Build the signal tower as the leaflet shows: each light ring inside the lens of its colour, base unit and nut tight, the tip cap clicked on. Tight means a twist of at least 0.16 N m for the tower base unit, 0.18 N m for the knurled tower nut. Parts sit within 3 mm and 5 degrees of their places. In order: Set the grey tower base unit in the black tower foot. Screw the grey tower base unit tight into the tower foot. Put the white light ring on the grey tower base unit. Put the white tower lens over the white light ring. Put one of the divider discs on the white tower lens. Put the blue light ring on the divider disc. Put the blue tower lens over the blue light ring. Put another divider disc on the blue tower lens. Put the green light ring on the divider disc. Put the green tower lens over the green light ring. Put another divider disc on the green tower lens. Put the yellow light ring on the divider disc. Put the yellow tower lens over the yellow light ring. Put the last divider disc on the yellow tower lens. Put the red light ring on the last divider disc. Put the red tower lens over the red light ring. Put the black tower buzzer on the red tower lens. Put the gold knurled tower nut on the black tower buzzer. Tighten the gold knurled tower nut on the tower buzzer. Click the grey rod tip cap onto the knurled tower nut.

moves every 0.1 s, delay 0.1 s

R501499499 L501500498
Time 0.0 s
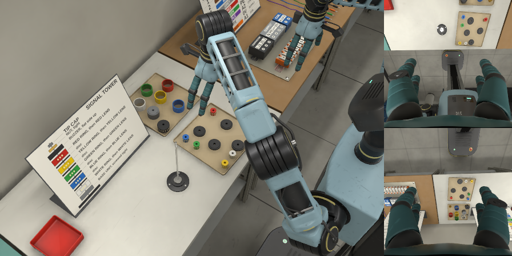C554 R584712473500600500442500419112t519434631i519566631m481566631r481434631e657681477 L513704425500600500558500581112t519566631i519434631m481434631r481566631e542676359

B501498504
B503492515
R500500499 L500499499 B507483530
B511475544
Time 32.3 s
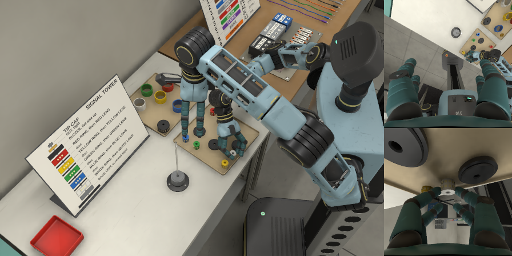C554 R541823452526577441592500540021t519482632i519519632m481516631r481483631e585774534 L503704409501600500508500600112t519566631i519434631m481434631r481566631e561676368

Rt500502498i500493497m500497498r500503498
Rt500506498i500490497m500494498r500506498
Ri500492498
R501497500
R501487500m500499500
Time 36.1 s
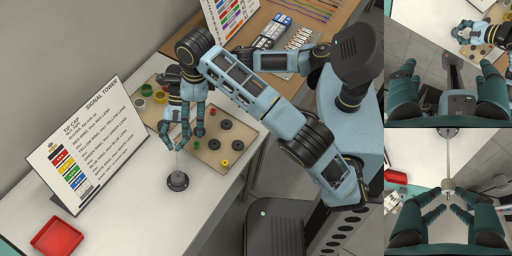C554 R488772425493577436599500489020t519482631i519518631m481511629r481489629e548757505 L503704409500600500508500600112t519566631i519434631m481434631r481566631e561676368

R501565500
R501565500
R501565500
R501562500
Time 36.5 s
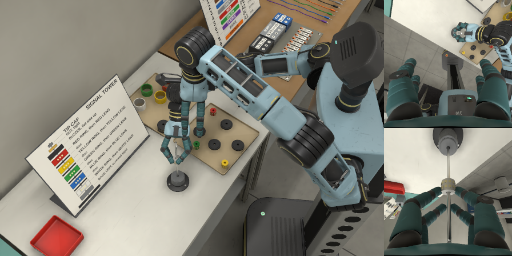C554 R488792425493577436599500489020t519483631i519518632m481511629r481489629e552765505 L503704409500600500508500600112t519566631i519434631m481434631r481566631e561676368

R501556500
R501543500
R501530500
R502517500
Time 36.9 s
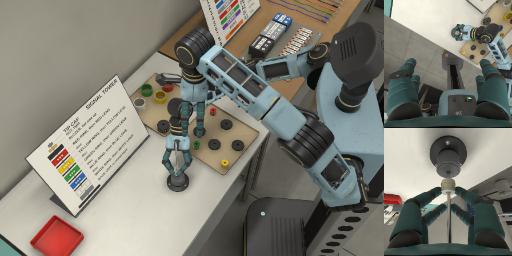C554 R488810425493576436599500489020t519483631i519518632m481511629r481489629e555770503 L503704409500600500508500600112t519566631i519434631m481434631r481566631e561676368

hold
hold
R501500500
hold
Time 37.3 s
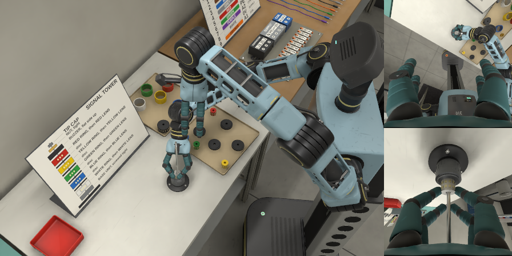C554 R488813425493577436599500489020t519482631i519518632m481511629r481489629e555771503 L503704409500600500508500600112t519566631i519434631m481434631r481566631e561676368

hold
Rt500502499i500495498
R501499500t500499500i500499500
Rt500498500i500502500m500502500r500498500
R501498503t500496500i500504500m500505500r500495500
R502495512t500490500i500510500m500513501r500487501
R504492525t500482500i500519499m500524502r500477502
R505488538500502500500i500516500r500479502
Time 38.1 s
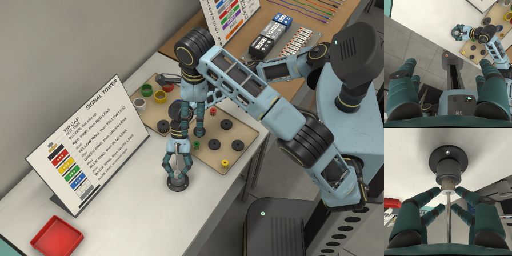C554 R488812426493577436599500489035t519474631i519525632m481519630r481482629e556771506 L502704409501600500508500600112t519566631i519434631m481434631r481566631e561676368

R505487549500505500500i500510499m500515501r500485501e517500533
R504489561500512500500r500492500
R502494571500520500500
R500498579500529500500m500502500
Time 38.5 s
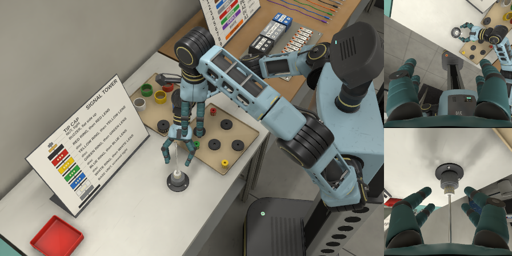C554 R489808442488577437598501481060t519462631i519538631m481536631r481464631e563771518 L502704409501600500508500600112t519566631i519434631m481434631r481566631e561676367

R498501584500535500500
R493502586500539499500
R486503585500541500500
R475504582500542500500
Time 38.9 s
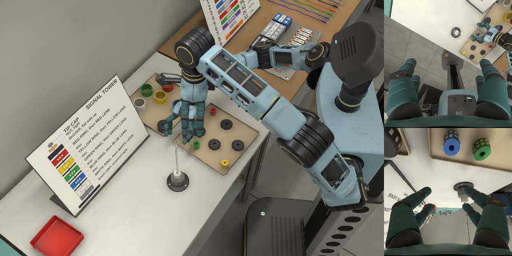C554 R487809469465577446584500446060t519462631i519538631m481538631r481463631e577769533 L503704409501600500508500600112t519566631i519434631m481434631r481566631e561676367

R464504578500543500500
R451503571500543500500
R442503564500543500500
R437503558501541501500
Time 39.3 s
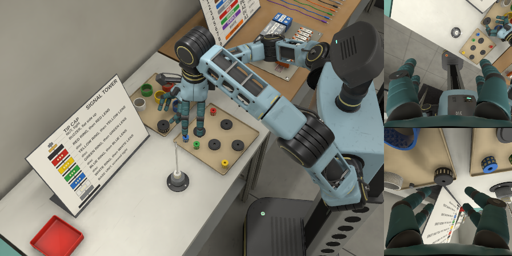C554 R475810495445577467551499414060t519462631i519538631m481538631r481462631e577767534 L503704409500600500508500600112t519566631i519434631m481434631r481566631e561676367

R437503552501539501500
R446502542501533501500
R458500531501526501500
R475499518501516500500
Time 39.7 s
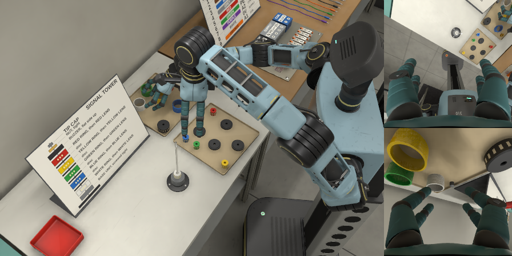C554 R455812512437577491513499401060t519462631i519538631m481538631r481462631e565767525 L502704409500600500508500600112t519566631i519434631m481434631r481566631e561676367

hold
hold
hold
hold
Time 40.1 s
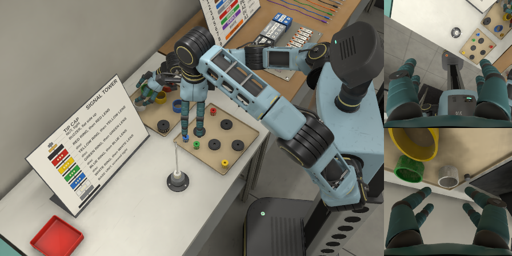C554 R450812516436577498502499400060t519462631i519538631m481538631r481462631e562766522 L503704409500600500508500600112t519566631i519434631m481434631r481566631e561675367

hold
hold
hold
R501499497
hold
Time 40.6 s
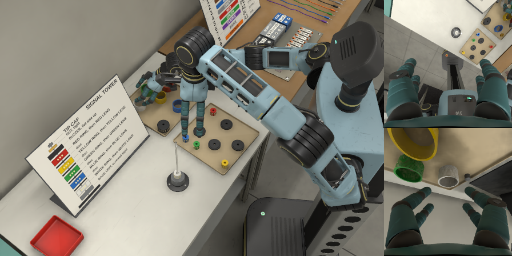C554 R450812516436577498502500400060t519462631i519538631m481538631r481462631e562766522 L502704409501600500508500600112t519566631i519434631m481434631r481566631e561676367

hold
hold
hold
R493504499
R486511499501501501500
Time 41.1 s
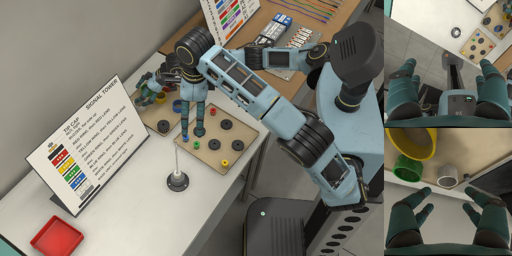C554 R450812515436577498502500400060t519462631i519538631m481538631r481462631e562766522 L502704409501600500508500600112t519566631i519434631m481434631r481566631e561676367

R483518498
R486522498
R491522498
R496520499
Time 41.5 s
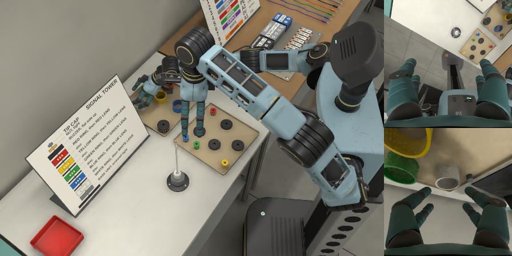C554 R445818515436577499502500400060t519462631i519538631m481538631r481462631e556765514 L502704409500600500508500600112t519566631i519434631m481434631r481566631e561676367

R499513499
hold
R502502500500500500500
hold
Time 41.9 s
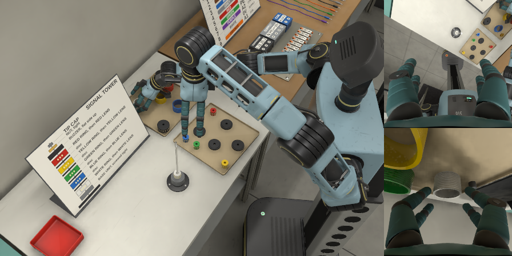C554 R444822515435576499502500400060t519462631i519538631m481538631r481462631e555765512 L503704409500600500508500600112t519566631i519434631m481434631r481566631e561675367

hold
hold
R502498499t500512500i500488500m500488500r500512500
hold
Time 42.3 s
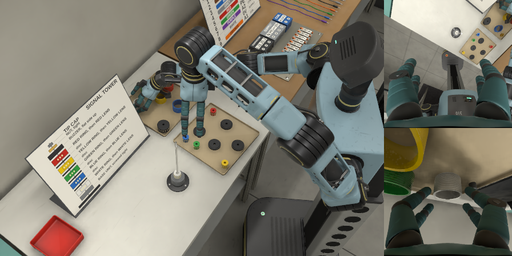C554 R444822515436576499502500400056t519464631i519536631m481536631r481464631e555765512 L502704409501600500508500600112t519566631i519434631m481434631r481566631e561676367

Rt500501500i500498500m500498500r500502500
Rt500503499i500493499m500494499r500506499
hold
Rt500506499i500492499m500493499r500507499
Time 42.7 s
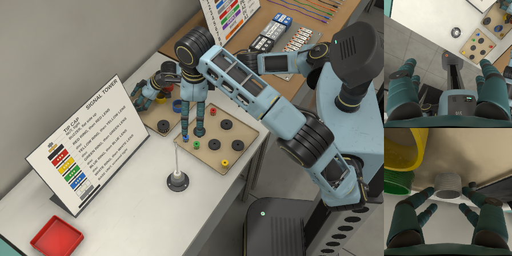C554 R444822515436576499502500400045t519469631i519531631m481527631r481473630e555765512 L502704409501600500508500600112t519566631i519434631m481434631r481566631e561676367

Rt500506499i500492499
R502496499m500497499r500503500
R502485499
R502471499
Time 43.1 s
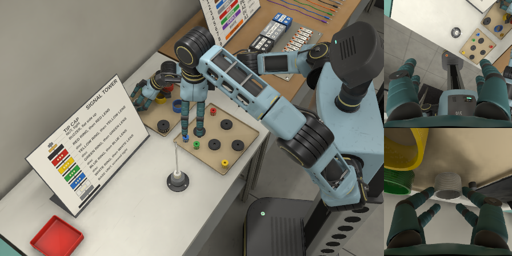C554 R444821515436576499502500400045t519470631i519531631m481523630r481477630e555765513 L502704409501600500508500600112t519566631i519434631m481434631r481566631e561676367

R508455495500497500500
R515445489500493500500
R531443477500486500500
R546447466500480500500
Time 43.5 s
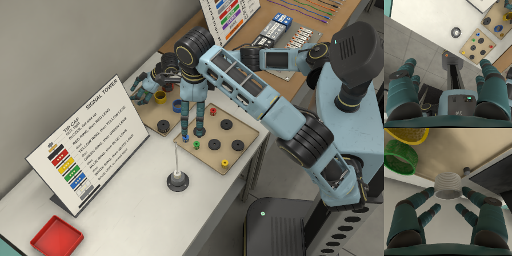C554 R447806513436576496507500400044t519470631i519531631m481523630r481478630e560764521 L502704409501600500508500600112t519566631i519434631m481434631r481566631e561675367

R557451457500475500500
R562454452500472499500
R561454447500470499500
R557454443499469499500
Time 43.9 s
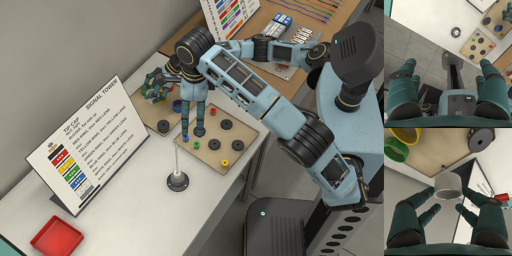C554 R466791498439576479534501406044t519470631i519531631m481523630r481478630e571763533 L503704409501600500508500600112t519566631i519434631m481434631r481566631e561676367

R550453438499469499500
R543453433499469499500
R534452429500469499500
R526453425500469499500
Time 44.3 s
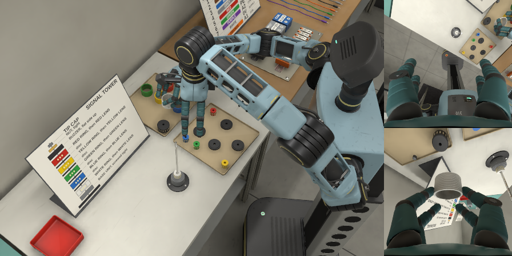C554 R480776478449576460562501422044t519470631i519531631m481523630r481478630e571760535 L503704409501600500508500600112t519566631i519434631m481434631r481566631e561676368

R518453423500469499500
R513454421499470499500
R510456420499471500500
R508459422499474500500
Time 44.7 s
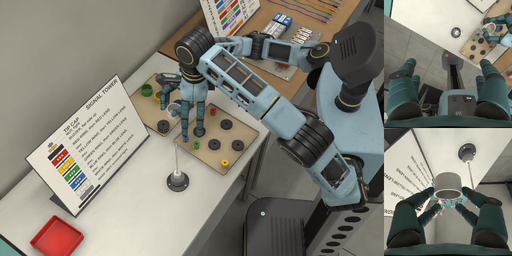C554 R485762453465577446584500446044t519470631i519531631m481523630r481478630e558756524 L502704409501600500508500600112t519566631i519434631m481434631r481566631e561676368

R507469427500480500500
R506480435500487500500
R506492446500493501500
R505498458
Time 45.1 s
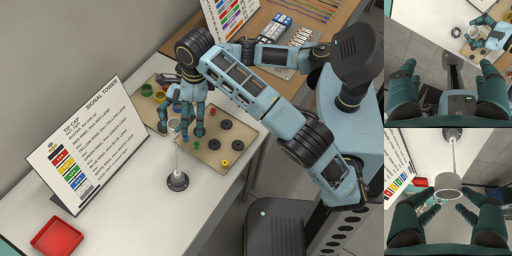C554 R487754431476577441593500463044t519470631i519531631m481523630r481478630e548750510 L502704409500600500508500600112t519566631i519434631m481434631r481566631e561676367

R503501473
hold
hold
hold
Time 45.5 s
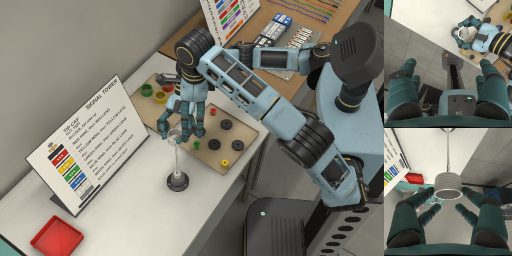C554 R487755424476577440593501463044t519470631i519531631m481523630r481478630e546750506 L502704409501600500508500600112t519566631i519434631m481434631r481566631e561676367

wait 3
R502499501
hold
R502500501
hold
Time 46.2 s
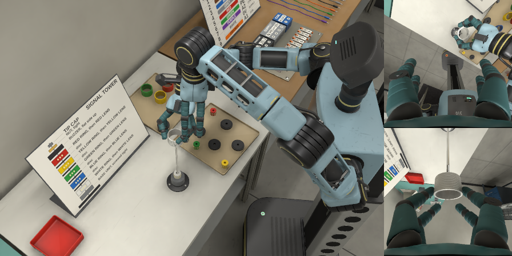C554 R487755425476577440593501463044t519470631i519531631m481523630r481478630e546750506 L502704409501600500508500600112t519566631i519434631m481434631r481566631e561676367

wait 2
R501503500
R501508500500500499500
R501514500
R501519501
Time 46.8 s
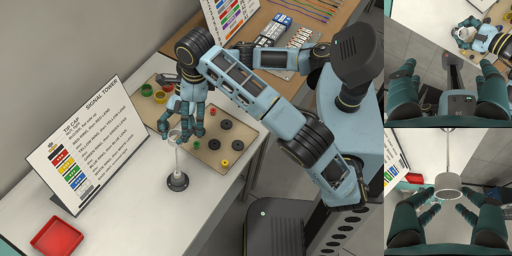C554 R487756425476577440593500463044t519470631i519531631m481523630r481478630e546751506 L502704409501600500508500600112t519566631i519434631m481434631r481566631e561676367

R501531501
R501542500
R501554500
R501560500
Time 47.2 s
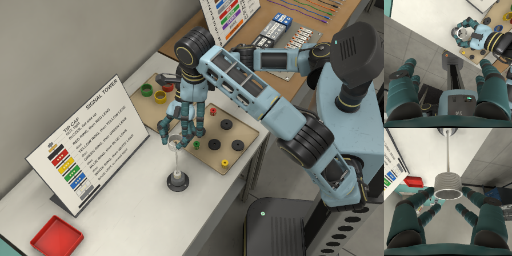C554 R487766425477577440593500463044t519470631i519531631m481523630r481478630e549757508 L502704409501600500508500600112t519566631i519434631m481434631r481566631e561676367

R502564500
R502566500
R502566500
R502565500
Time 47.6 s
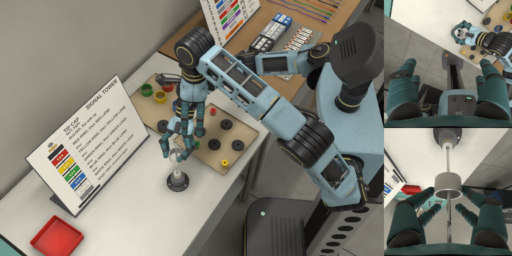C554 R487787425477577440593499463044t519470631i519531631m481523630r481478630e554766509 L502704409501600500508500600112t519566631i519434631m481434631r481566631e561676367

R502562500
R502557500
R501545500
R501531500
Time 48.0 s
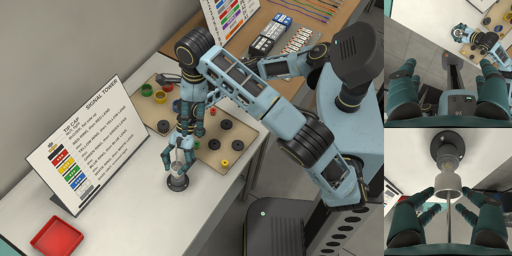C554 R487807425477577440593499464044t519470631i519531631m481523630r481478630e558772508 L502704409501600500508500600112t519566631i519434631m481434631r481566631e561676367

R501517500
hold
hold
hold
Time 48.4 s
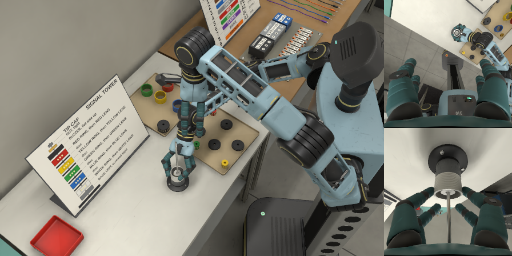C554 R487813425477577440593500463044t519470631i519531631m481523630r481478630e559774507 L502704409501600500508500600112t519566631i519434631m481434631r481566631e561676367

Rt500503500i500493499
R501499500t500501500i500498500
Rt500499500i500501500m500501500r500499500
R502498503t500497500i500503500m500504500r500496500
R506495512t500495500i500505500m500506500r500494500
R511491524t500492500i500508500m500512501r500487501
R516488538500498500500t500495500i500505500m500511501r500488501
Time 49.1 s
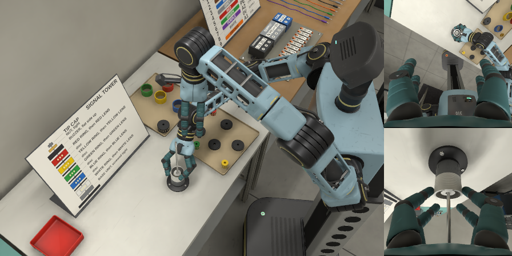C554 R488812427477577440593500463052t519466631i519534631m481527630r481474630e560773510 L502704409501600500508500600112t519566631i519434631m481434631r481566631e561676367

R519487549500496500500t500498500i500502500m500509501
R522491562500490500500
R524496572500484500500
R526501580500478500500
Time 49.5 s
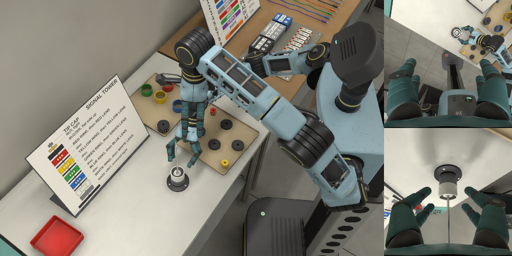C554 R494809443480577439595500468060t519462631i519538631m481537631r481463631e568771524 L503704409501600500508500600112t519566631i519434631m481434631r481566631e561676367

R527504584500474500500e527489533
R527505586500472500500
R527506583500473499500
R523504571499477499500
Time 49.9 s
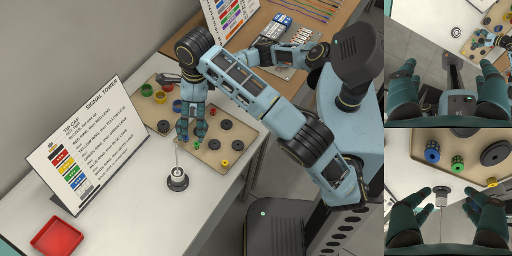C554 R502810469496577436600501495059t519462631i519538631m481537631r481463631e576767534 L503704409501600500508500600112t519566631i519434631m481434631r481566631e561676367

R518503554499482499500
R511502533500488500500
hold
hold
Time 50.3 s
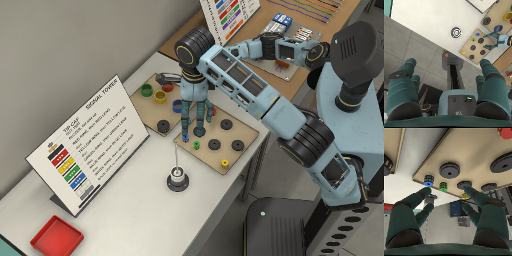C554 R508812486509576436599500514059t519462631i519538631m481537631r481463631e578765537 L503704409501600500508500600112t519566631i519434631m481434631r481566631e561676367

hold
hold
hold
R502508492
R504518485
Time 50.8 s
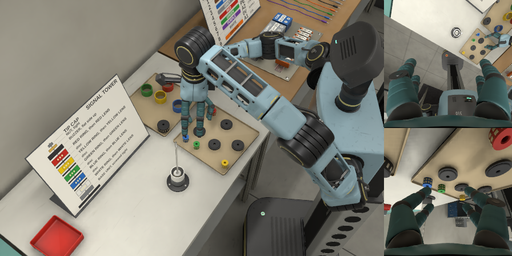C554 R508812487509577437599500515059t519462631i519538631m481537631r481463631e578765537 L503704409501600500508500600112t519566631i519434631m481434631r481566631e561676367

R504527481
R504530483
R503528488500500500500
R502524492
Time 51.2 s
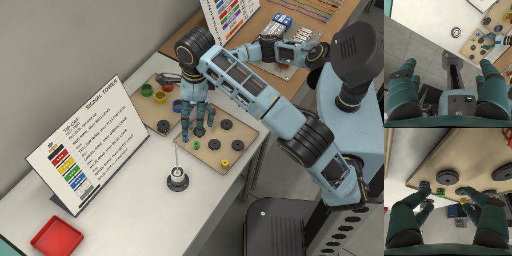C554 R509820482510577437599500515059t519462631i519538631m481537631r481463631e578769534 L502704409501600500508500600112t519566631i519434631m481434631r481566631e561676367

R502516496
hold
R501503499
hold
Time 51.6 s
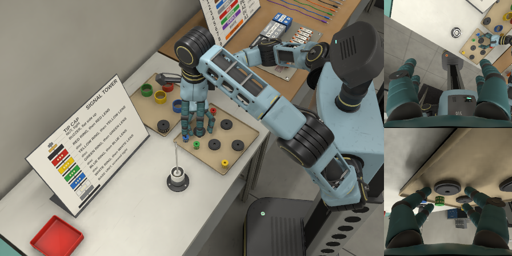C554 R509825481510576436599500515059t519462631i519538631m481537631r481463631e578770533 L503704409501600500508500600112t519566631i519434631m481434631r481566631e561676367

hold
hold
Rt500512500i500488500m500488500r500512500
R501500499t500503500i500495500m500495500r500504500
Rt500504499i500492499m500494499r500506499
